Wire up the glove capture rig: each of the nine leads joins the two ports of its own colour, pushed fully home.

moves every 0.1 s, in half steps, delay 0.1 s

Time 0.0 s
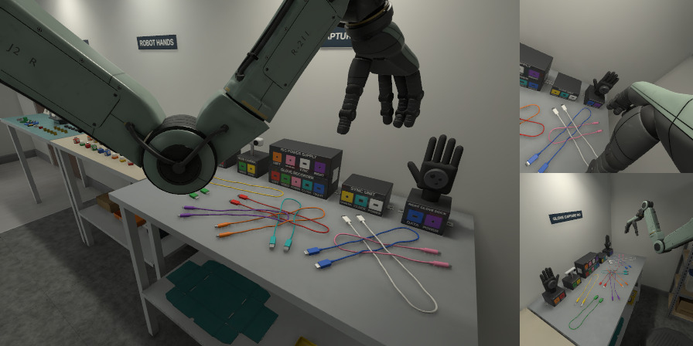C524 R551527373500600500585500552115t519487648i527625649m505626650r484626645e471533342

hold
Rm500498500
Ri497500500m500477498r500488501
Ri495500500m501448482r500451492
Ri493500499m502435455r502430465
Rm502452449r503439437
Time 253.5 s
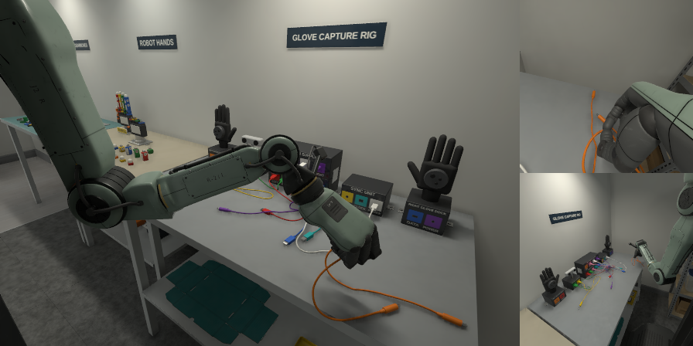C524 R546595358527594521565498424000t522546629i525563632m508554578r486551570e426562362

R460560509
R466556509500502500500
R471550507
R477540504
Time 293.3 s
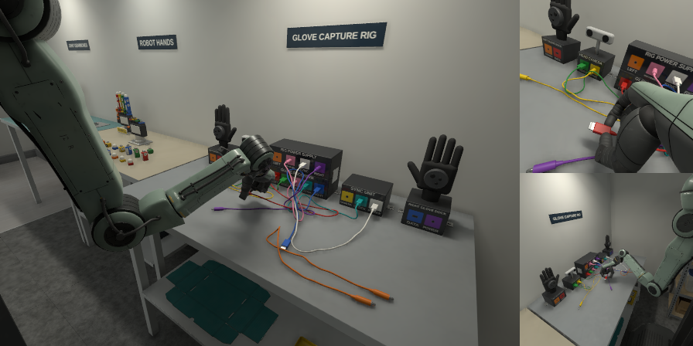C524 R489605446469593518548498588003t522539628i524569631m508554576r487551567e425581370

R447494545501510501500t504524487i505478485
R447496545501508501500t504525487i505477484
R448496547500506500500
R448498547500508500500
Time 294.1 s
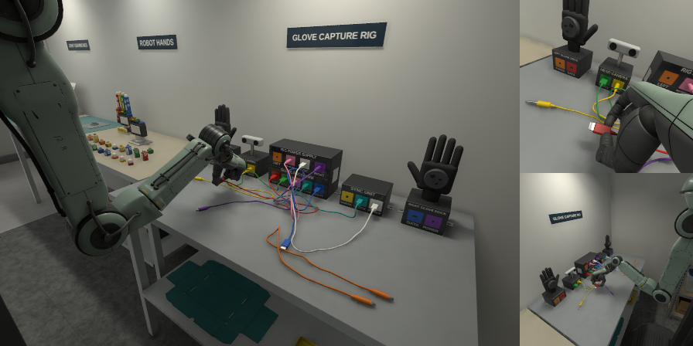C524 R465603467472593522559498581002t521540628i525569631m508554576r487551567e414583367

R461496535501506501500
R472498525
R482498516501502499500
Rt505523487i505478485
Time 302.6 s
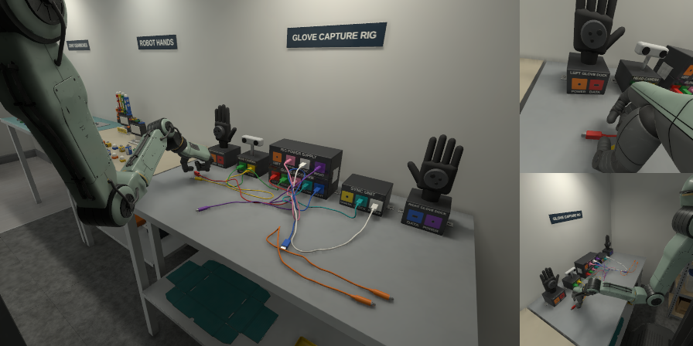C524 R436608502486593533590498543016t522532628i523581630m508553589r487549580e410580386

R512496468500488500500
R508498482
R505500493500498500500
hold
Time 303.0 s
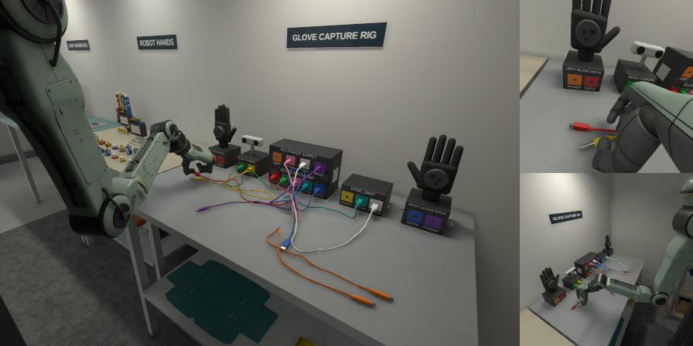C524 R439607496484593532587498550016t522532628i523581630m508553589r487549580e410582378

hold
R490502509503504492500t500501500i500499500
R479504522507508483500t500505500i500495500
R473506527511510479500
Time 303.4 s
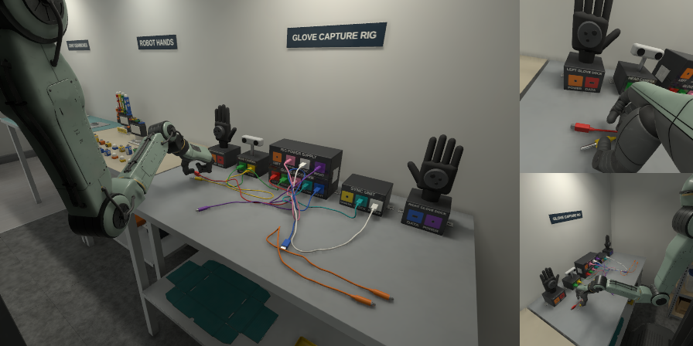C524 R437607497488593534587493548015t522532629i523580630m508553589r487549580e410582378

R472506528511510477500i500495500
R475510526511508479500i500496500
R479514522509506484500t500501500
R488518511505504490500t500501500
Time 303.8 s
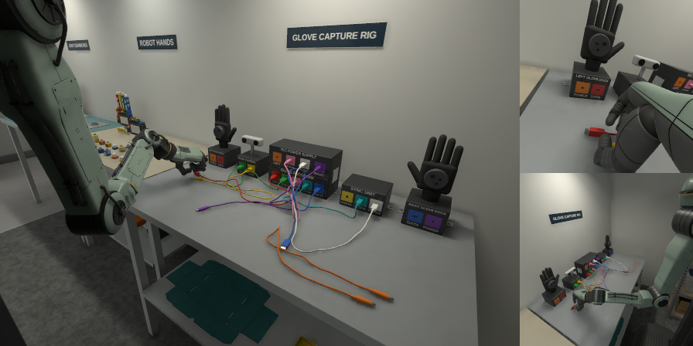C524 R432609503506591541588476541007t522537629i524574631m508553589r487549580e407582379

R496518504t500499499i500498499
R500516500t501504498i501494497m500500498r500500498
R501514499t500501500i500501500m500500501r500499500
R503508503t500502499i500498499m500500499r500500499
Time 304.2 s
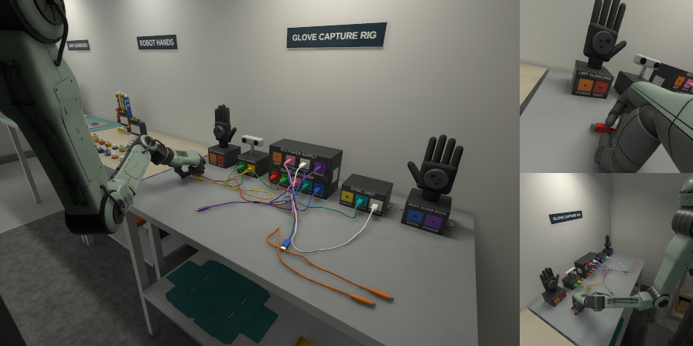C524 R432613504509590542588473539004t522539627i524570629m508552588r487549579e407582379

R505502506t500500501i500503501m500500501r500500501
R510498508t500500501i500502501
R510498508
R510498508
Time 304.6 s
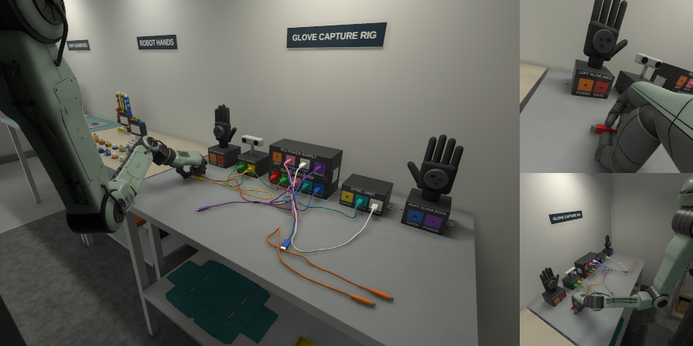C524 R433613506509590542588473540004t522539628i524573630m508552589r487549579e407581380

R510500508
R508502509
R508504509
R510506508
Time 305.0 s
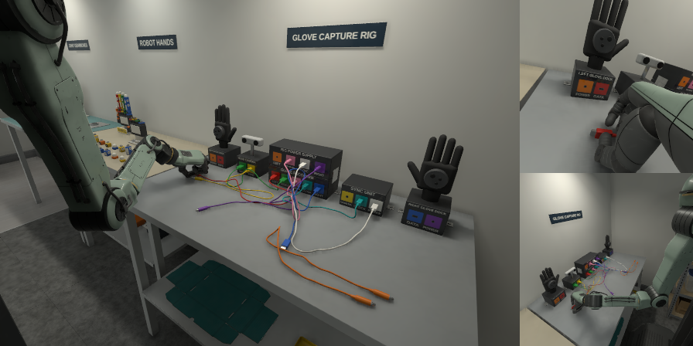C524 R435614508509590542588473540005t522539629i524574631m508552589r487549579e407581382

R508508506
R505506506
R504506504
R504504502
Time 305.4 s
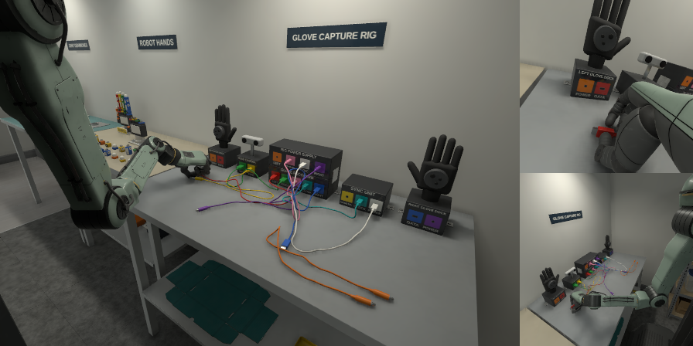C524 R436615509509590542588473540005t522539629i524574631m508552589r487549579e408581383

R503504500
hold
hold
hold
R503504503499498501500t499500500
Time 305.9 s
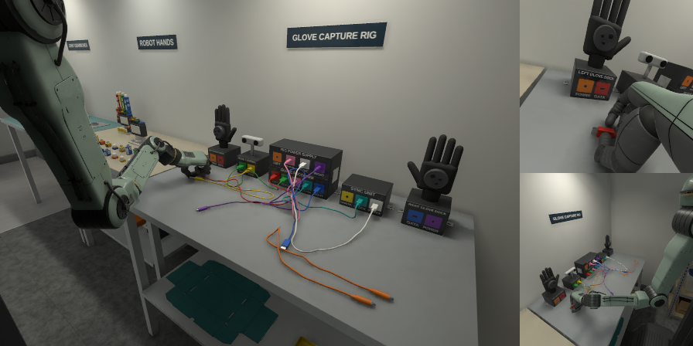C524 R437615509508590542588473540005t523539629i524574631m508552589r487549579e408581384

R504506504497498505500
R507506505497498508500
R508506506495496510500
R510506508492494510500t500501500
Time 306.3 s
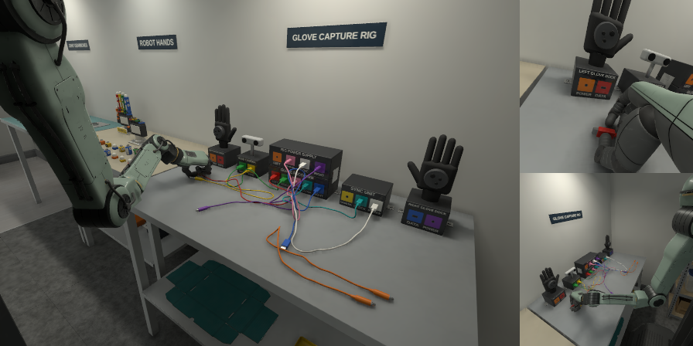C524 R437616510504591541588478541006t522538629i524574631m508552589r487549579e408580385

R510504508492494512500
R508504506492494515500t500501500
R507504507491494516500
R507504507491494516500
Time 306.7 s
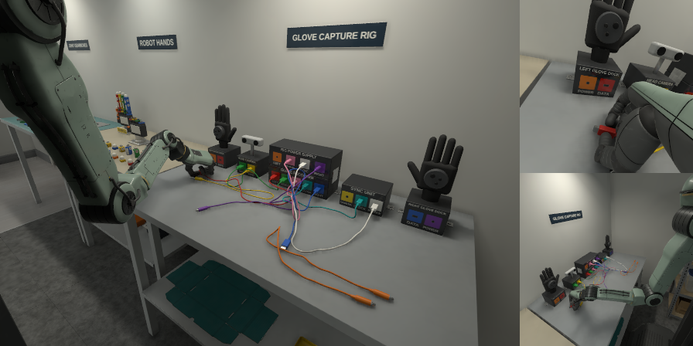C524 R438616511493593535588489546005t522539628i524574631m508552589r487549579e410580388

R505504506492494512500
R504502502495496507500
Rt499500501
hold
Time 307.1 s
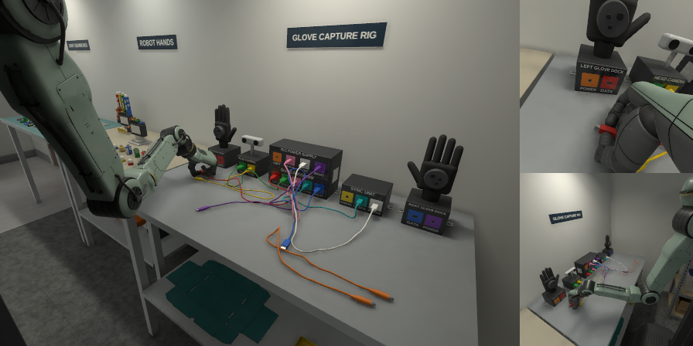C524 R439617512483594529587500550005t522539628i524574631m508552589r487549579e412578392

R500502500500500500500
R500502500
R503502497
R506502495
R505502493
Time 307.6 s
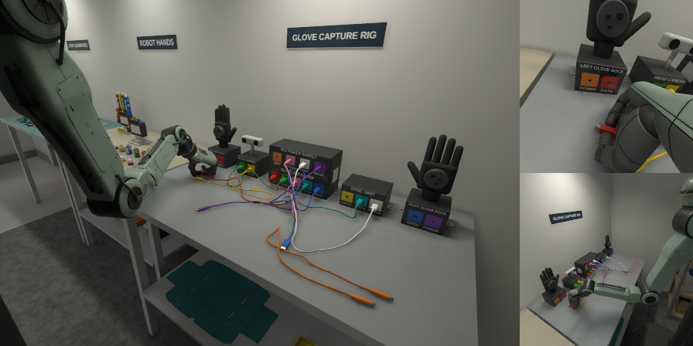C524 R439617512483594529586500550004t522540629i524574631m508552589r487549579e412578392

R505502493
Rt499499501
hold
Rt499498501
hold
Rt500500501i500498500
Rt500504500i500495500
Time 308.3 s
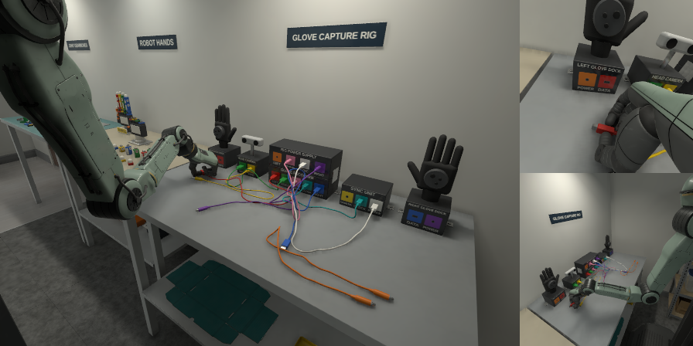C524 R440617511483594529586500550004t522540629i524574631m508552589r487549579e413579391

hold
Rt500504500i501495500
R500502500t500499500i501495500
Rt500502498i501496498m500500499r500500499
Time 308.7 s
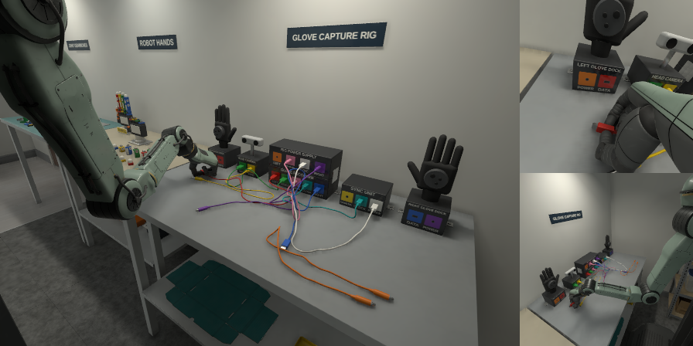C524 R440617510483594529586500550000t523543629i525569631m508552589r487549579e412579391

Rt500507496i501493495m500500496r500500496
Rt501512494i502490493
Rt501508496i501494496m500500496r500500496
Rt500504498i500497498m500500496r500500497
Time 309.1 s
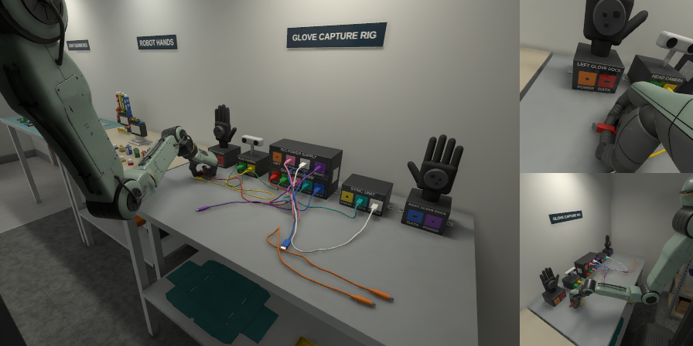C524 R440617510483594529586500550000t523543628i525567630m508553586r487549576e412579391

Rm500500496r500500497
Rm500500496r500501497
Rt501505498i501495498m500500496r500501497
Rt500504499i500496499m500500498r500500498
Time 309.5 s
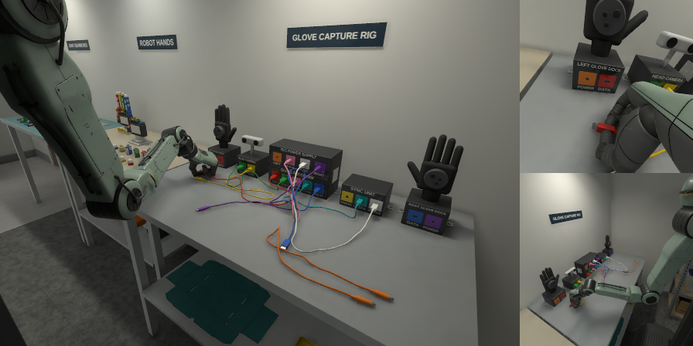C524 R440617510483594529586500550000t523543627i525568630m508553581r487549572e412579391

Rt500501500i500499500m500500501r500499501
Rt500499500i500501500
Rm500500502
Rt500499500r500500501
R500500500t500499500i500501500
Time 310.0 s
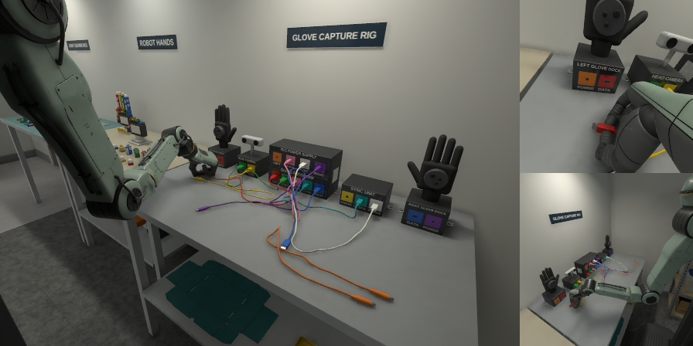C524 R440617510483594529586500550000t523542628i524569630m508553581r487549572e412579391

Rt500496500i499503500
Rt500492501i499509500m500500503r500500502
Rt500490501i499511500m500499504r500500504
Rt500493502i499508500m500500506r500500505
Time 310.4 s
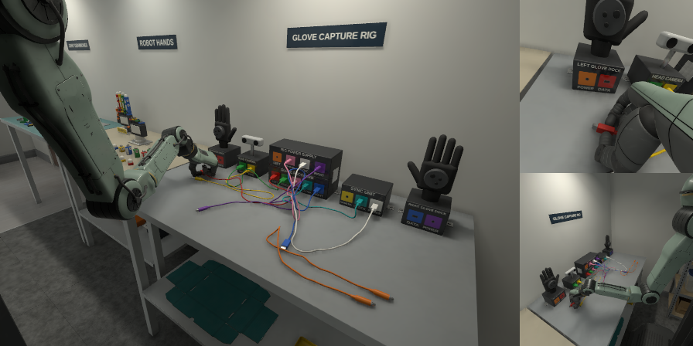C524 R440617510483594529586500550005t523538628i524572630m508553582r487549573e412579391

Rt500495501m500500505r500500504
Rr500500503
hold
Rt499496500i500502500m500500501
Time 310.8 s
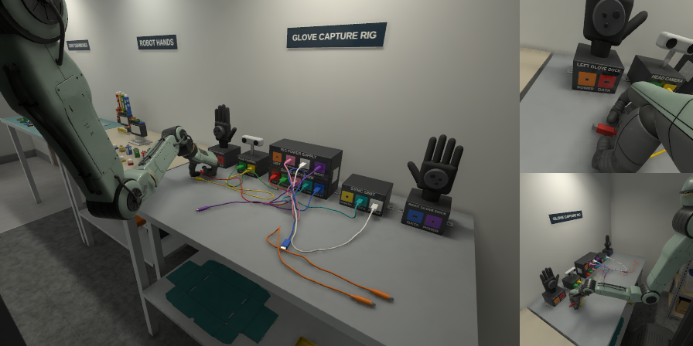C524 R440617510483594529586500550016t523532629i523580630m508552589r487548579e413579391

R497496500501496499500
R496490501501492499500
R492486500501492499500t500500501
R489486497501492499500t500502500
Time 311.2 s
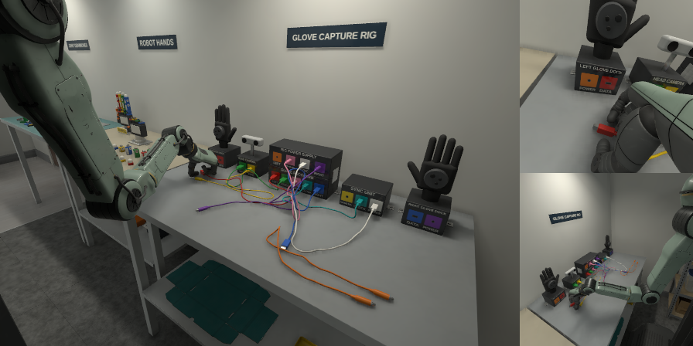C524 R439616511482594529585499553020t522528629i523582630m508552589r487548579e413579390

R486492494
R486498491
R486500491
R488500489
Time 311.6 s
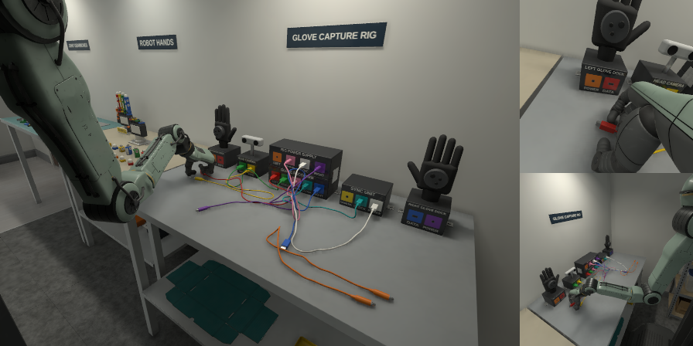C524 R436614509482594529583498556018t522530629i523582630m508552589r487548579e412579389

R492496491
R496492493
R503490495
R507490496
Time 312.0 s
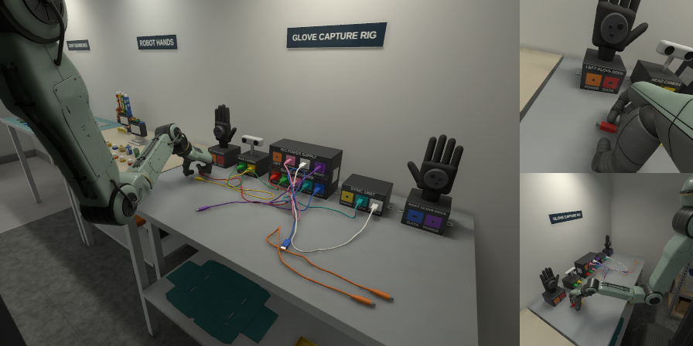C524 R435613507482594529583498556018t522530629i523582630m508552589r487548579e411580387

R506492500
hold
hold
hold
R508502503499502499500
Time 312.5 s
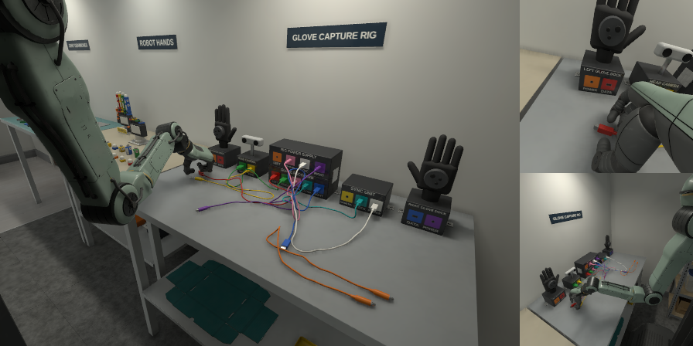C524 R436612507482594529583499556018t522530629i523582630m508552589r487548579e411580387

R514504506497504497500
R516510509496504498500
R518514511496504498500
R514518509
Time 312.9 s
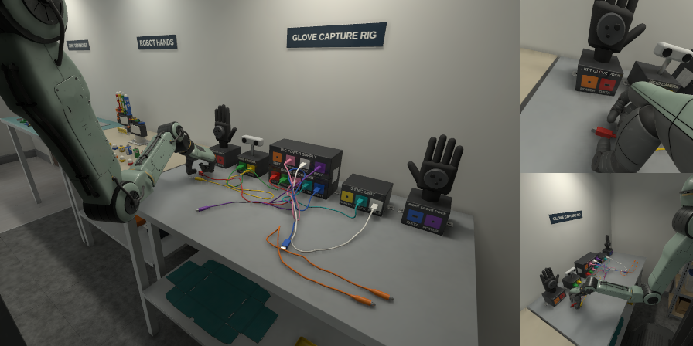C524 R438613508484595528584499554018t522530629i523582630m508552589r487548579e412579389

R508518506
R508512506
R511504509
R514502512
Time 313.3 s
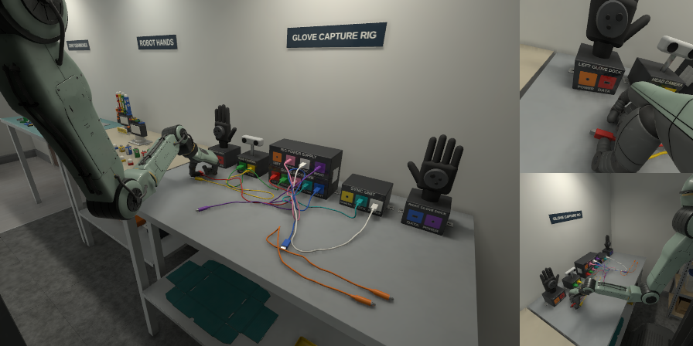C524 R441616510484595527585499553018t522530629i523582630m508552589r487548579e413579391

R514500512
R512494508497500503500
R511486503495498507500
R514474498492494512500
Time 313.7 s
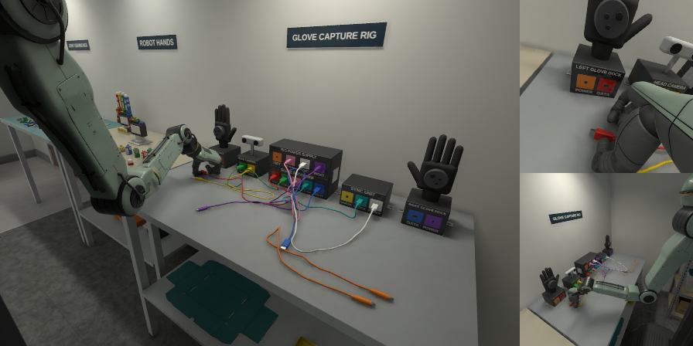C524 R444616512484595526585500553018t522530629i523582630m508552589r487548579e414578394

R516470494489492518500
R516474494488494516500
R513480494492496512500
R507488496495498507500
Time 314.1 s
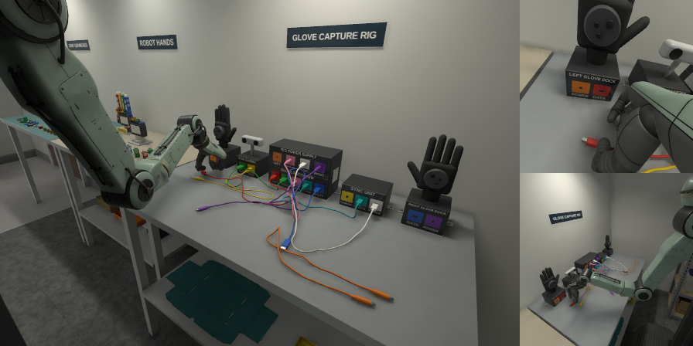C524 R446611511472594519582513556018t522530629i523582630m508552589r487548579e418575399

hold
hold
hold
R500500500t500501500i500499500
Rt500504500i500495500
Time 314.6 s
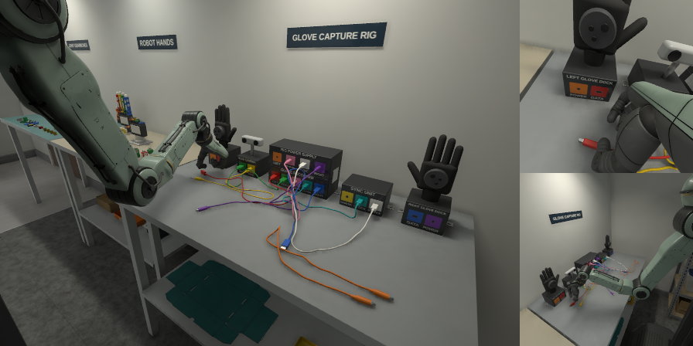C524 R447609510469594516581517557018t522530629i523582630m508552589r487548579e419575401

hold
Rt500504500i500495500
Ri500495500
Rt500502500
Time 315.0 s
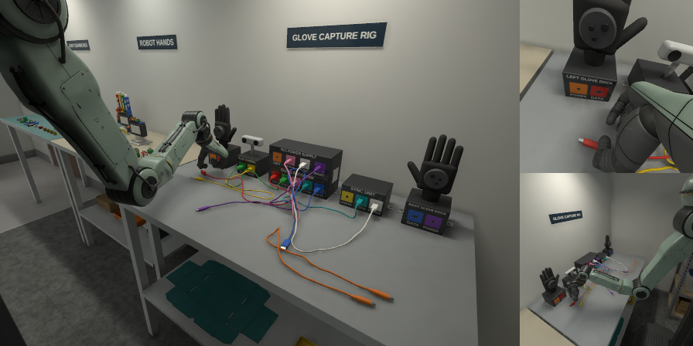C524 R447609510469594516581517557011t522534629i523577630m508552589r487548579e419575401

Rt500502500
Rt500503500i500499500
Rt500499500
R499502501t501502499i501496499m500500499r500500499
R491504508494500505500t500501500i500499500m500501500r500500501
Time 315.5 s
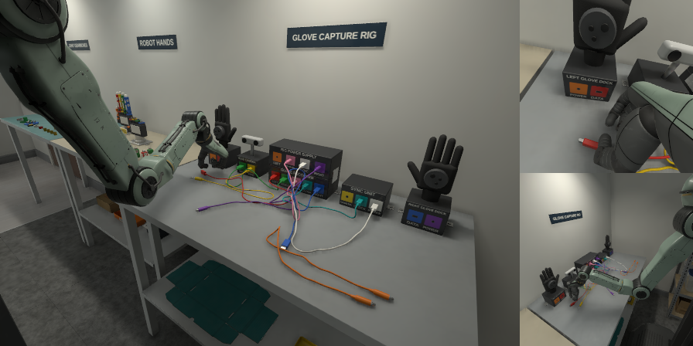C524 R447609510469594516581517557007t522537629i524574630m508552589r487548579e419575401

R484506515489500512500t500503499i500497499r500500499
R488510514492500510500t500501500i500502500m500500501r500500501
R494514505496500504500t500501500
R499512501i500502501
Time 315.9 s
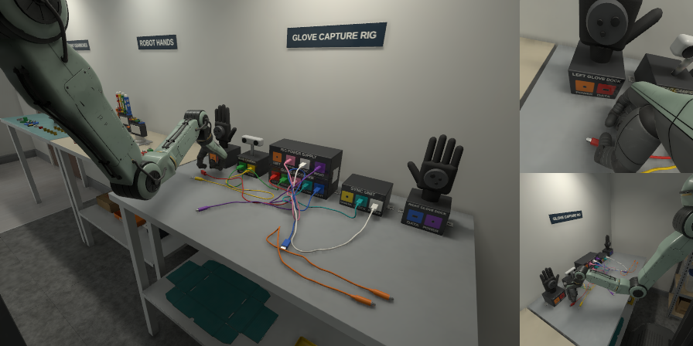C524 R444611513464592511579525556005t522539628i524572630m508553590r487548579e420573405

R500512500
R499510499
R499508499
R496504496
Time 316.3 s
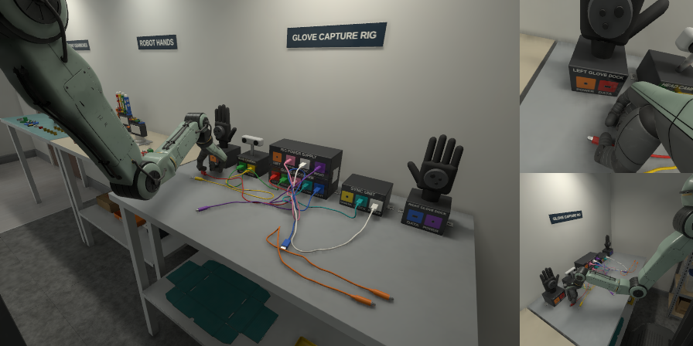C524 R444613513463592511579525556005t523539628i524574631m508552590r487548580e420573405

R493502493
R490500492t499499501
R490500492
R490502492
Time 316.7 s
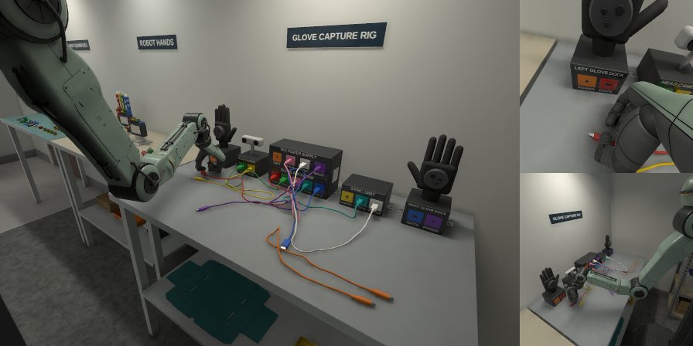C524 R443613511463592511579525556004t522540628i524574631m508552590r487548580e420573404

R490504492
R492506491
R493508493t500498502
R493510495t499499502
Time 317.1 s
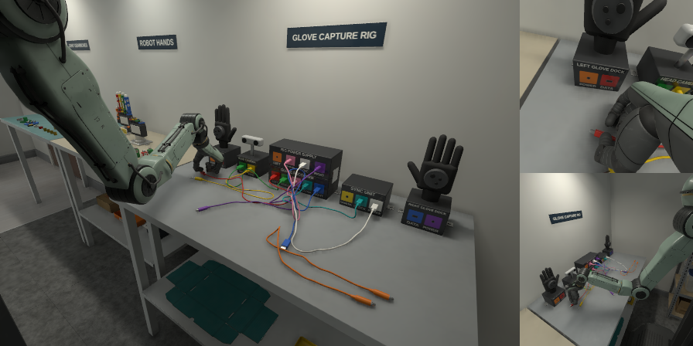C524 R441613510463592511579525556005t522539628i524574631m508552590r487548580e419574402

R493512495
R495510497
R496506496
R497502497t501501499
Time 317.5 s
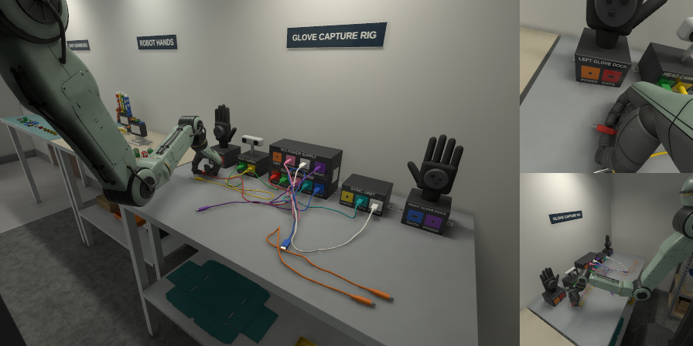C524 R439615509463592511579525556006t522538630i524574631m508552590r487548580e418575401

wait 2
Ri499500500
hold
R504498502501496499500
R510496502503490497500
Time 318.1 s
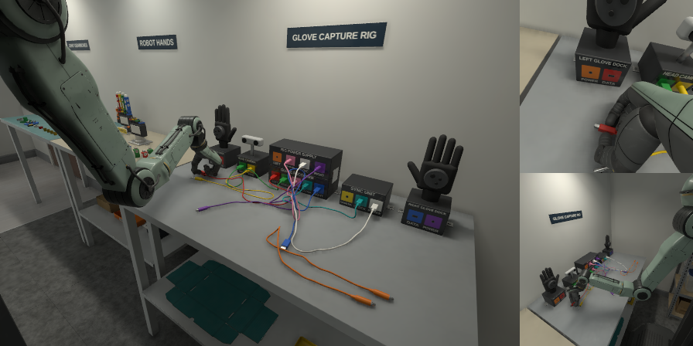C524 R439615508463592511579525556005t522539629i524574631m508552590r487548580e418575400

R515492505503488497500
R516492509503490497500
R515494511500494497500
R509498510
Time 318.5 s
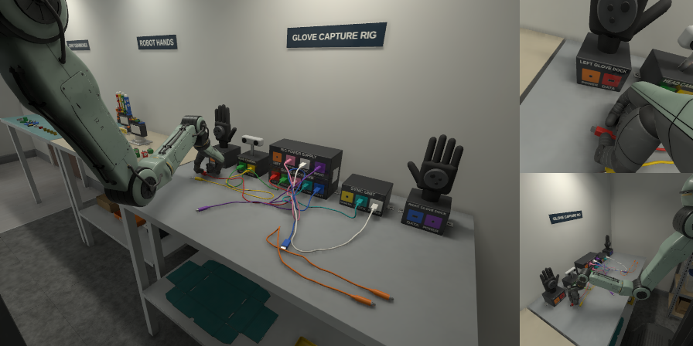C524 R442614510465593510575522562005t522539629i524574631m508552590r487548580e419575401

hold
hold
hold
hold
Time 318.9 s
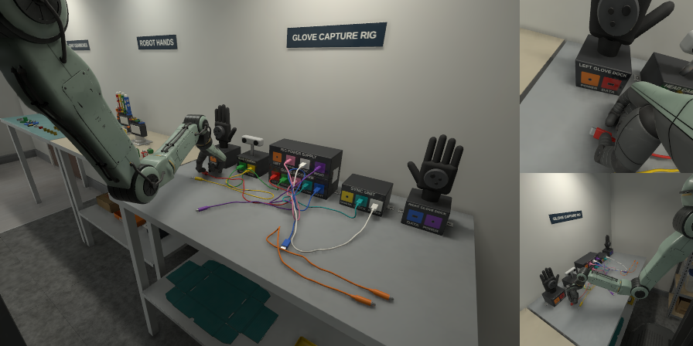C524 R443614511465593509575522563005t522539629i524574631m508552590r487548580e420574402

hold
R500498497
R500496494
R502494493
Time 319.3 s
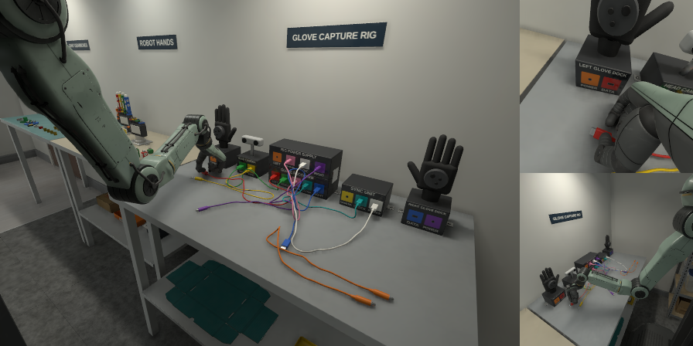C524 R443614511465593509575522563005t522539629i524574631m508552590r487548580e420574402

R502494493503500500500
R500494494
R500494497500500500500
R500496500
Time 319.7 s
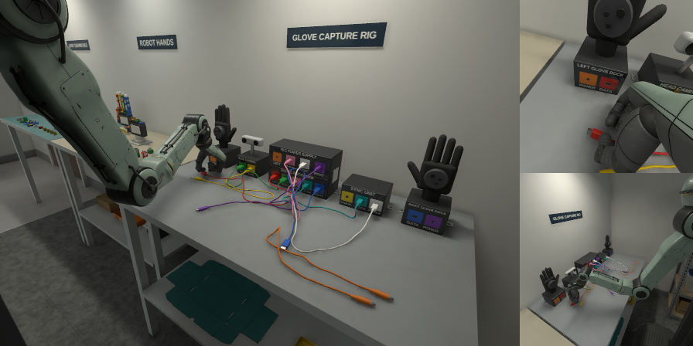C524 R443613509465593511575521563005t522539629i524574631m508552590r487548580e420575400

hold
hold
R495502507500498500500
R492506512500496500500
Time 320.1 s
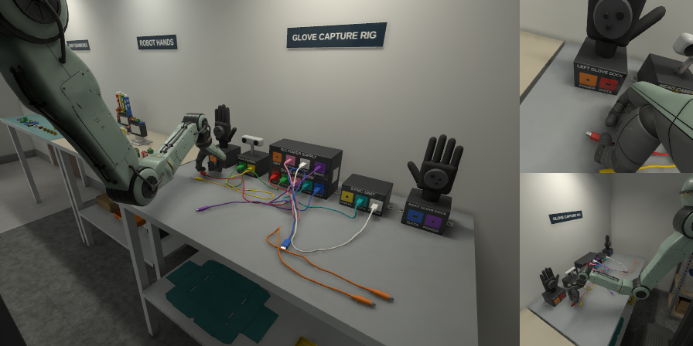C524 R443612509465593510575521563005t522539629i524574631m508552590r487548580e420575401

R494504508
hold
R500502500
R500506500
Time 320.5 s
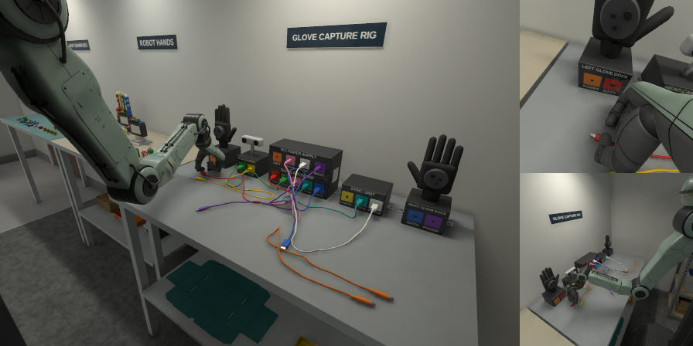C524 R442613511465593509574521564005t522539629i524574631m508552590r487548580e420574402

R500508500
R500508500
R499508499
R496508496t499499501
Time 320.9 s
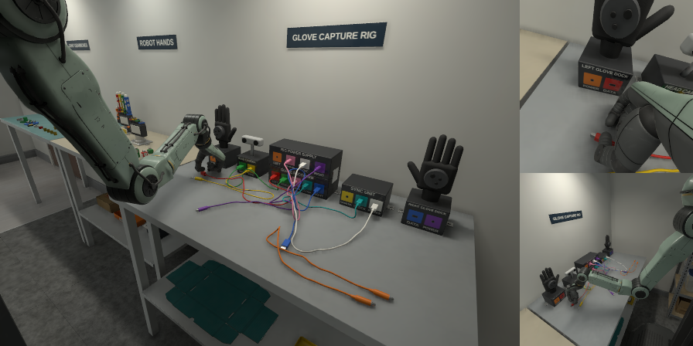C524 R442613511465593510574521564004t523540628i524574631m508552590r487548580e420574402

R495508494
R495508494t499499502
R495508494
R493510493t498497503
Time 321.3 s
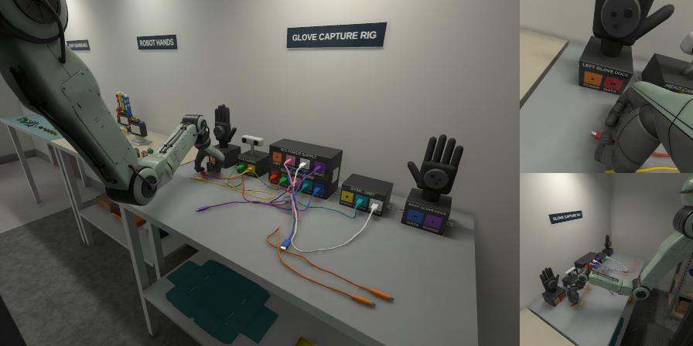C524 R442613510465593510574521564003t523541627i524574631m508552590r487548580e419574401

R493512493
R493514493t498496504
R492516491t498495504
R491518490
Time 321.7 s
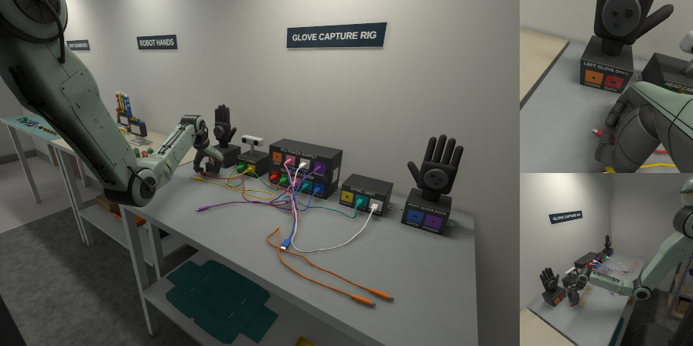C524 R441613509465593510574521564003t523541627i524574631m508552590r487548580e419575400

R491520490t498494504
R492520491
R496510498503500497500t500501500
R499506499505502493500t501502498
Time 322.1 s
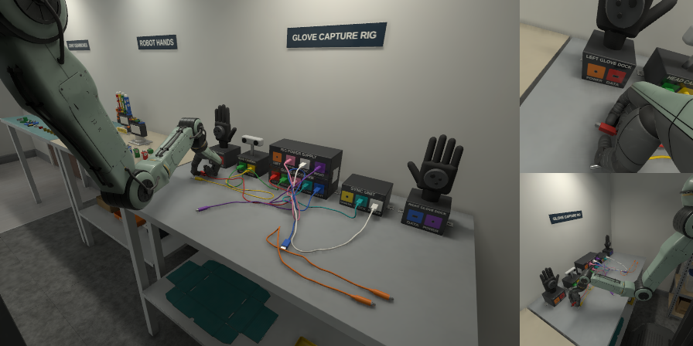C524 R439616508465593510574521564008t521536631i524573631m508552590r487548580e418576398

R500506497506502492500t501503498i500501500
R500506497506504492500
R500506497509506486500
R497506494514508479500
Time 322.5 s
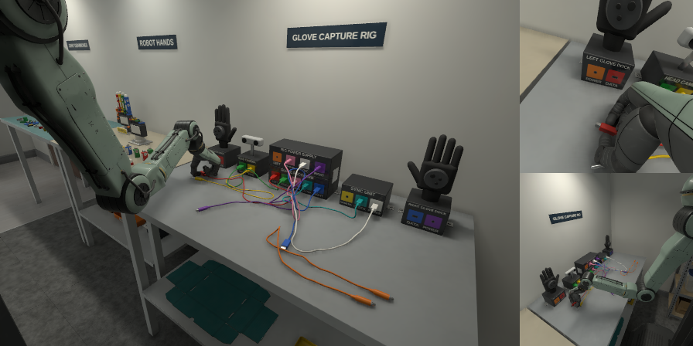C524 R439617508471595514576514563005t522538629i524573630m508552590r487548580e416577395

R495504491517510477500
R495502491517508480500i499501501
R496502496511504488500t500500499i500499500m500500499r500500499
R499502499503502495500t499499501i500499500m499500500r500500499
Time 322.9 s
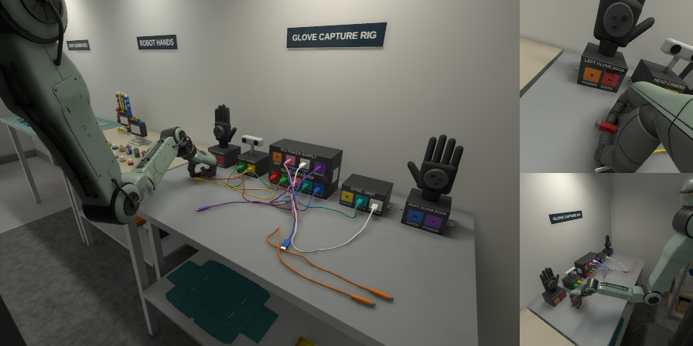C524 R439617507487595527580495559004t523540628i524574630m508552590r487548580e412580387

Rt499498501r500499500
Rt499497502r500500501
hold
hold
